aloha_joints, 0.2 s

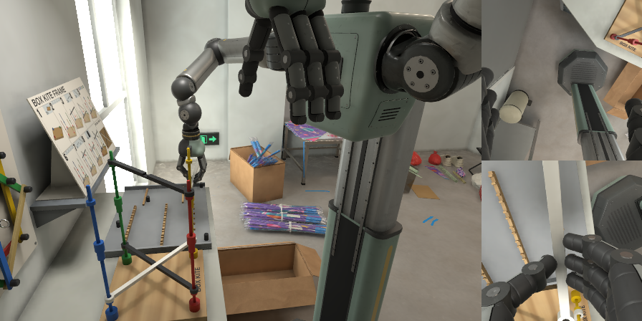R joints 79 83 -105 127 -70 -16 -21, 327 -389 194, 0 0 -100, -89 46 0, 6, tips 0 -14 144, 23 10 146, 0 10 146, -23 10 146. L joints 163 35 -138 112 -76 51 -122, 440 258 603, 0 0 -100, 0 -100 0, 126, tips 0 76 145, 23 -74 147, 0 -74 147, -23 -74 147. Torso joints 912. Base. Camera 658 570 670, -44 -81 -38, -88 47 2
[2.844, 0.610, -2.412, 1.950, -1.323, 0.897, -2.131, 1.00, 0.000, 0.076, 0.145, 0.023, -0.074, 0.147, 0.000, -0.074, 0.147, -0.023, -0.074, 0.147, 1.384, 1.444, -1.837, 2.216, -1.214, -0.285, -0.367, 0.05, 0.000, -0.014, 0.144, 0.023, 0.010, 0.146, 0.000, 0.010, 0.146, -0.023, 0.010, 0.146, 0.912, 0.000, 0.000, 0.000]

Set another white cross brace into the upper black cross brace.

[2.844, 0.612, -2.412, 1.953, -1.322, 0.895, -2.129, 1.00, 0.000, 0.076, 0.145, 0.023, -0.074, 0.147, 0.000, -0.074, 0.147, -0.023, -0.074, 0.147, 1.528, 1.361, -1.799, 2.238, -1.367, -0.162, -0.162, 0.00, 0.000, 0.005, 0.135, 0.023, 0.001, 0.142, 0.000, 0.000, 0.142, -0.023, 0.002, 0.143, 0.913, 0.000, 0.000, 0.000]
